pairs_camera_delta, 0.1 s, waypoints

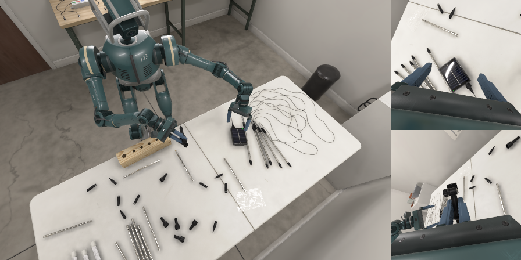R -57 49 888, 83 53 18, -56 78 27, 12. L 236 -31 1047, -8 86 51, -69 -42 59, 110. Base. Camera 1770, 4 -49 -87

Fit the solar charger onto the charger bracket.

R: position x=+0 y=+0 z=+0 rotation rx=-0.1 ry=-0.6 rz=-0.3 grip=-12 | L: position x=+17 y=+0 z=+6 rotation rx=+3.9 ry=-14.0 rz=-10.1 | base forward=+0 left=+0 turn_left=+0.0
